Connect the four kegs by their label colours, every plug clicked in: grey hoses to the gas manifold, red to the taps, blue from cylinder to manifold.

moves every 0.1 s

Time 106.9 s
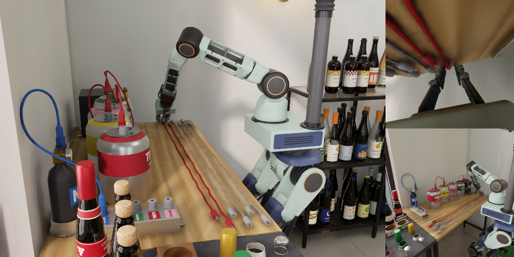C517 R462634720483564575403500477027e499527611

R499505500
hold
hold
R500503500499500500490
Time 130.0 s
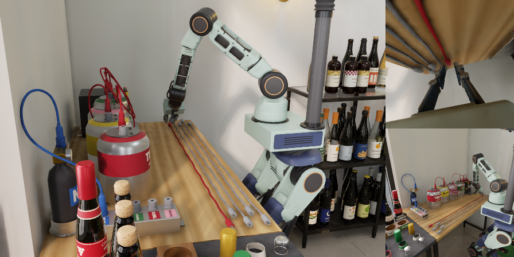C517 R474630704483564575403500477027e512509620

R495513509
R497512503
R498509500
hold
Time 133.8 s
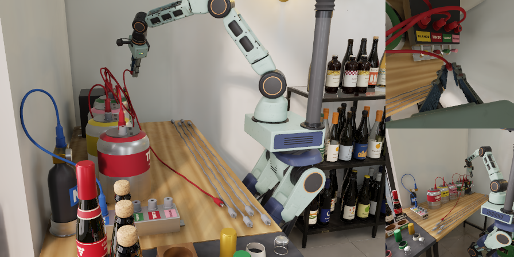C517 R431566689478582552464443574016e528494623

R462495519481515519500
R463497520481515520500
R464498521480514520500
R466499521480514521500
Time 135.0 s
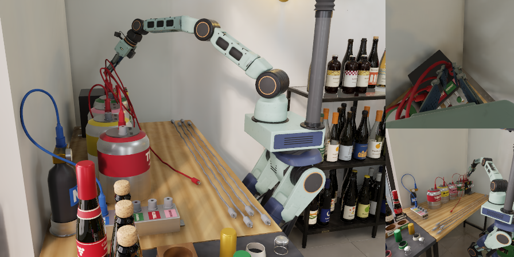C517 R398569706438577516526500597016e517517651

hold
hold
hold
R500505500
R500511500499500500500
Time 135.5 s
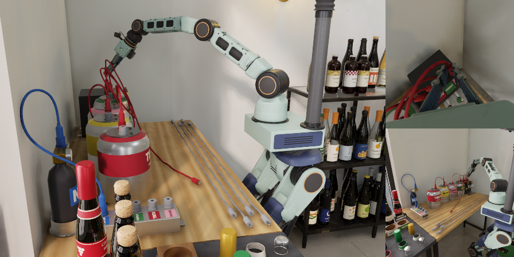C517 R398569706438577516526500597016e517517651

R500515500
R500514500
R500511500
R500511500
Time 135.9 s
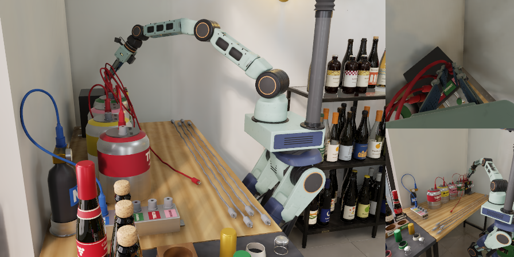C517 R397576706438577516526501597016e517518652

R501515500499500498500
R501523500498500496500
R501527500498500494500
R501533500499500493500
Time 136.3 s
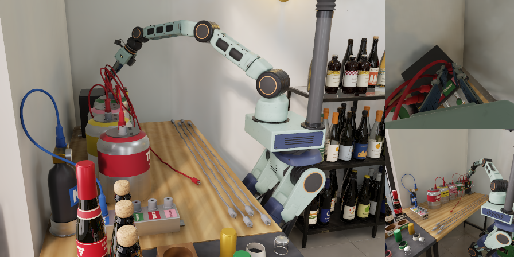C517 R397579706439577515526501597016e516520653

R502531500499500493500
hold
hold
R501516500498500497500
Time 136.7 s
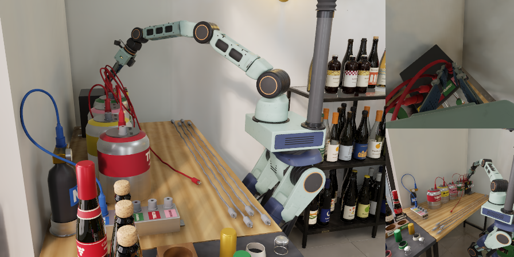C517 R397579706439577516526500597016e515520652

R500503500499500501514
R500500500500500501500
hold
hold
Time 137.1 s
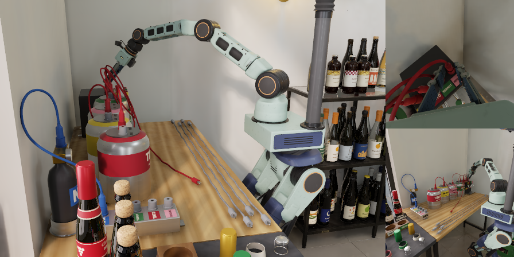C517 R397579706437576516526501597030e517518652

hold
hold
R504498498
R509495497
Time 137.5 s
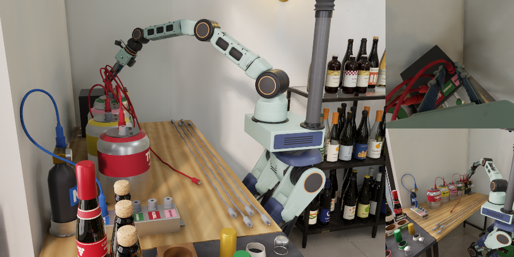C517 R398579706438576516526501597030e518517652

R518491494500500499500
R526489491499500498500
R536489486497502496500
R543492482495503494500
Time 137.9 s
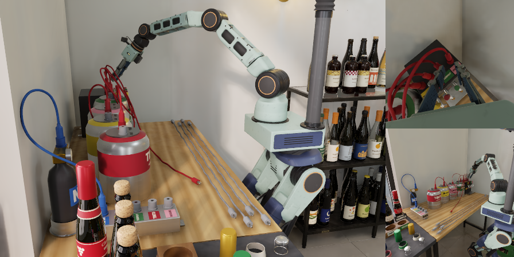C517 R407575703439578516527501596031e526505648

R550496477493504491500
R555500475491505488500
R555502473491505486500
R555502471490505486500
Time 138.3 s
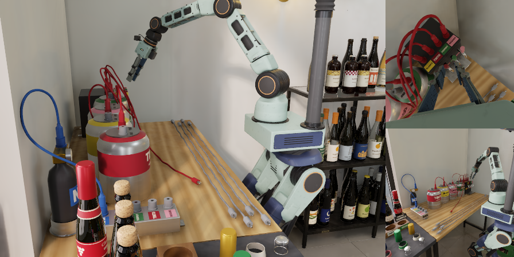C517 R432574692454588510535508593031e538493641

R552504467490505486500
R546507463490505486500e515488488
R536512456490505485500
R529515449490505485500
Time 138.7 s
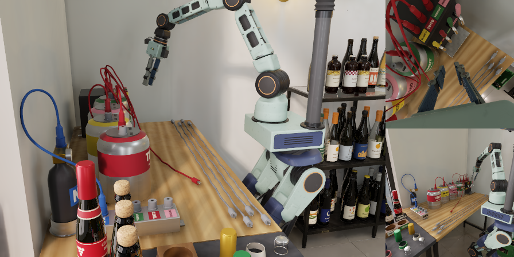C517 R453577675472596500544513589031e546486634

R522517444490505486500
R520519442489506486500
R519519442490506486500
R519519440490505486500
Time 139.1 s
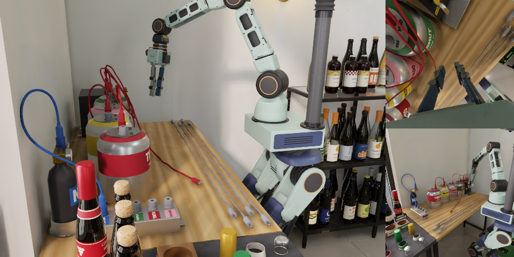C517 R462584650492599487555516582031e544485628

R518519441490505487500
R519519442490505487500
R519519442490505487500
R519520442490505487500
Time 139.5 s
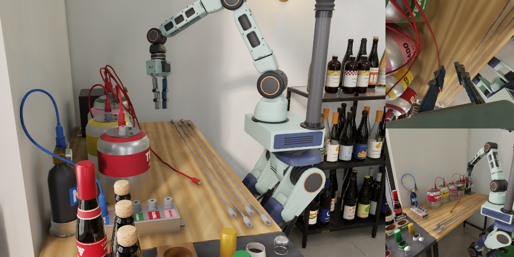C517 R471593624509596473564515575031e541487625

R519520443490505487500
R519520442489506487500
R519520442490506487500e483510500
R519519443490505487500
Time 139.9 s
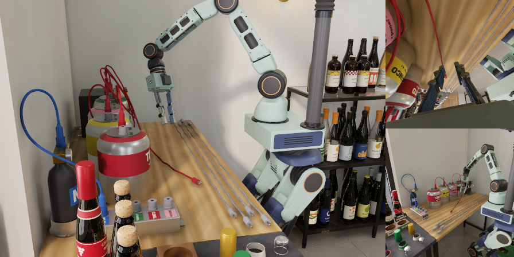C517 R478600602523589460572512568031e534490623

R519520443490505487500
R519520443490506488500
R520520443490506488500
R519520445491505488500
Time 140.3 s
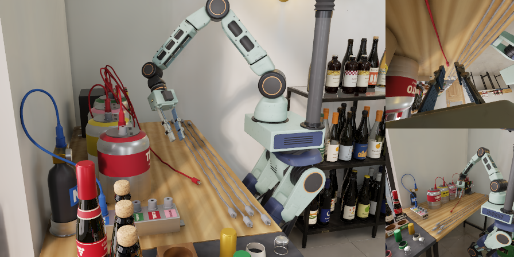C517 R489610574537574444580505560031e524497621

R517523450492505490500
R514525460493504492500
R511527472495503495500
R506527484498502498500
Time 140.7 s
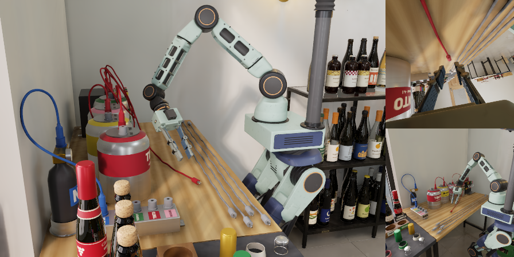C517 R495621555543563435583500555031e513507619

R503519493499501500500
R502512497
R501506499
R500502500
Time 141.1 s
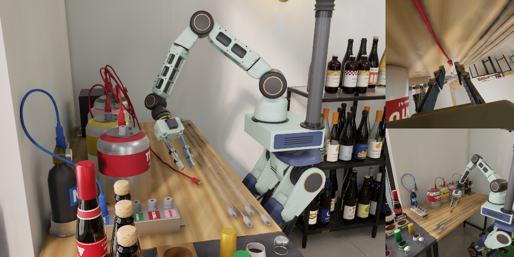C517 R497627553543562434584500555031e510511619

hold
hold
hold
R505502492
R510504484500500500497
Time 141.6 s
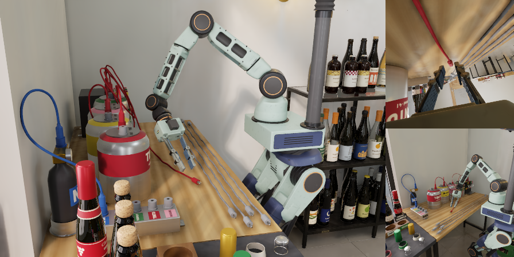C517 R498628551543562434584500555031e510511619

R514506478500500500497
R515508478
R512511482
R507513489
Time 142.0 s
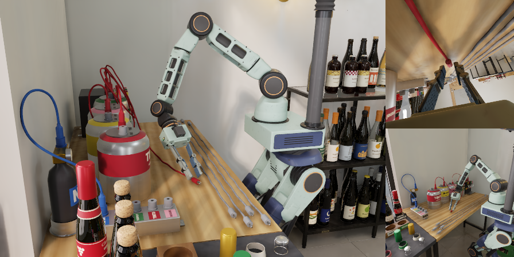C517 R504632542543562434584500555028e508512615

R503512495
R501509499
R500505501
hold
hold
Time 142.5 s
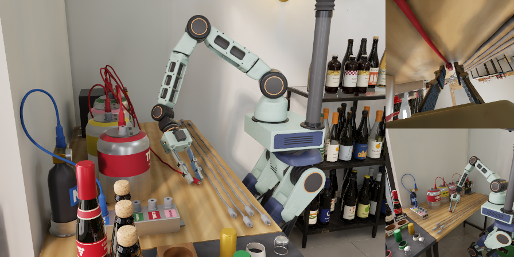C517 R504635541543562434584500555027e506515615

R500503501500500500472
hold
hold
R498502499501501501500
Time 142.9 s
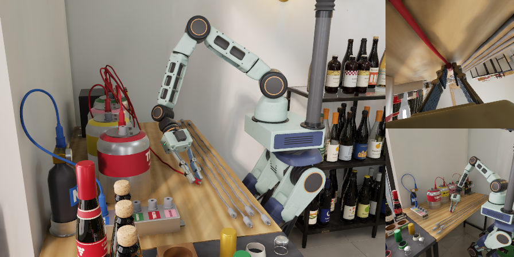C517 R505635542544561434584500555017e506516615

hold
hold
R498502500
hold
hold
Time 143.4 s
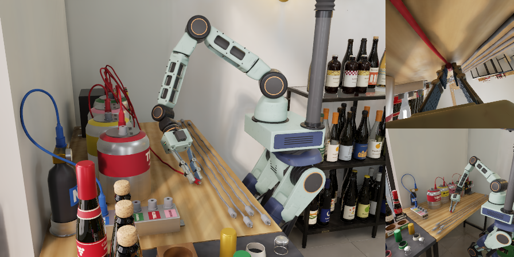C517 R505635542543561434584499554016e506515615

R498496500
R498489501
R497477504501499502500
R493468510502497504500
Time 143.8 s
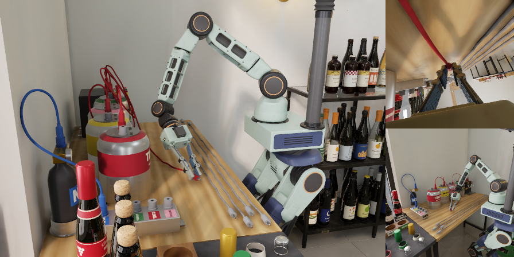C517 R504632542542562434584500554016e510510615

R486462520504495508500
R480459530505493511500
R475459538507491514500
R472459544508490517500
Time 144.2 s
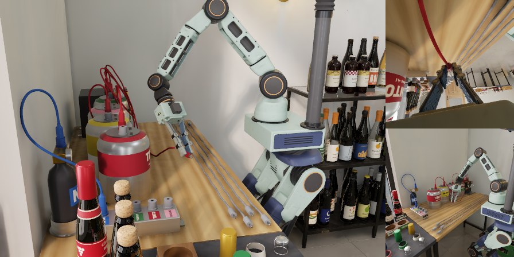C517 R497615552538572442579508561016e525495614

R471460545508489518500
R472461544509489517500
R471460545509489518500
R472460545509489518500
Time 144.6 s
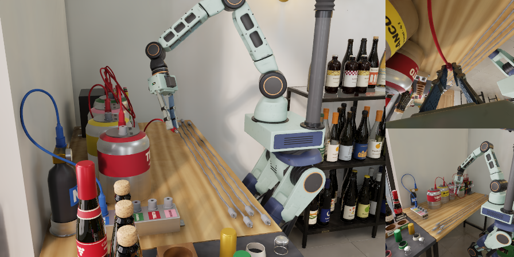C517 R482595574521589459561521576016e541485614

R473461545509490518500
R473461545509490518500
R474462544509490518500
R474463544509490518500
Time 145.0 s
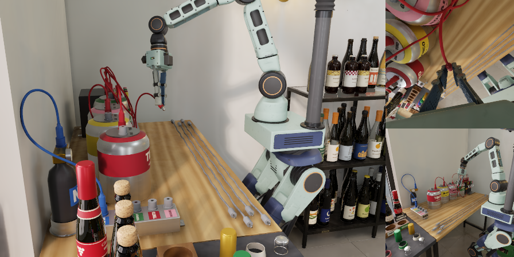C517 R471577594501596472542525587016e553480615

R475463544509490518500
R474465542509490518500
R471472532509490518500
R466480521509490518500
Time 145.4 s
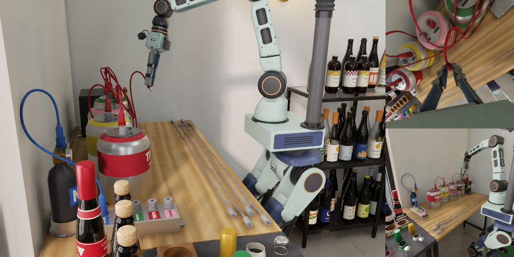C517 R460564610481596482524523594016e560478615

R460490507509490519500
R455498497509490519500
R453503491509490518500
R453504489509490519500
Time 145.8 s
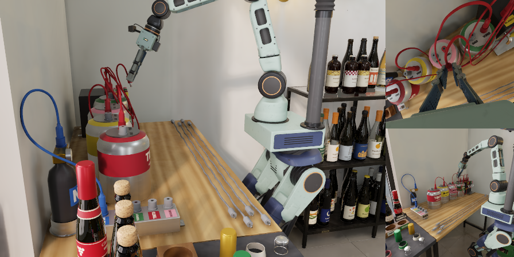C517 R440560612455589490501512599016e557479615

R457506489507491517500
R463508491506492515500
R473510494504495510500
R484511495502497506500
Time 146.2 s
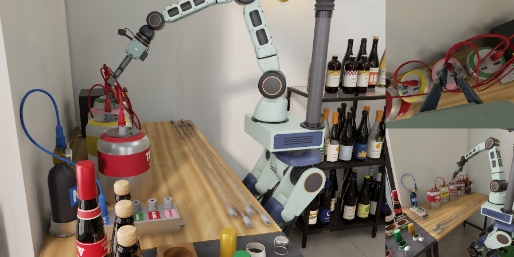C517 R424563609439579492489502599016e550481615

R492509497e493503505
R497507499
hold
R500501499
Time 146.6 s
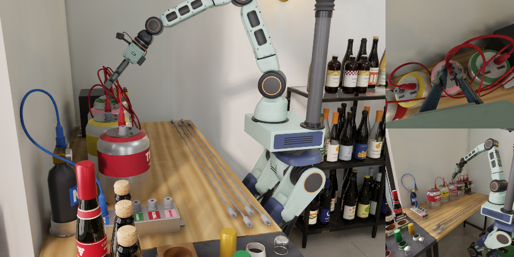C517 R421566608436577491487500599016e548482617

hold
hold
R501506500
R501512499
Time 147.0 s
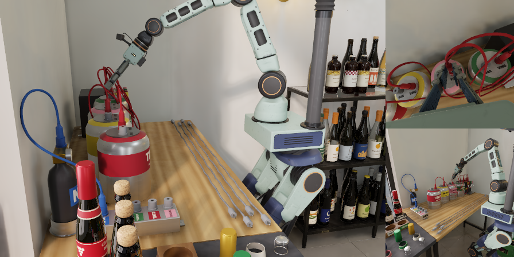C517 R421568608436577491487500599016e548482617

R500515499
R500515499
R500513500
R500510500500500499500
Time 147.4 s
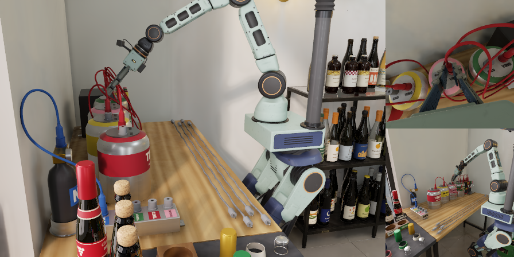C517 R421573608436576492487500599016e546483617

R502515500500500497500
R502521500500500495500
R503524500500500494500
R503530500501500492500
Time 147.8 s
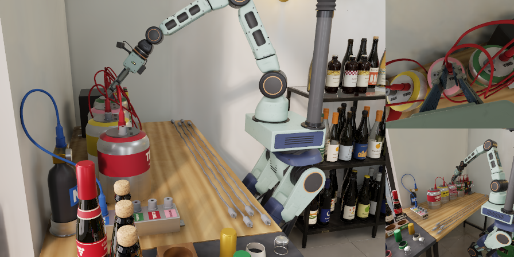C517 R421575608436576492487500599016e544484617

R503532500
hold
hold
R503532500500499490500
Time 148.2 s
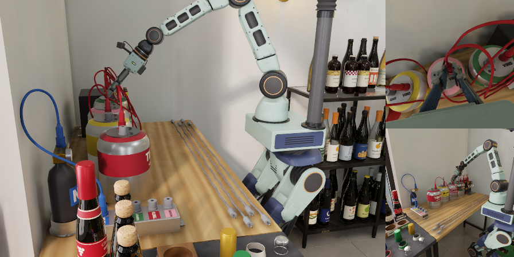C517 R421575608436576492487500599016e544484617

R502533500500499489500
R502533500500499488500
hold
R502533499501500491500
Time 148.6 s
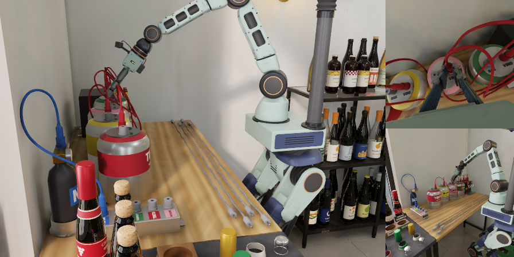C517 R421575608438578492487500599016e543484617

R503533499502500492500
R503533499502499493500
R503533500501499494500
R502528500499500495500
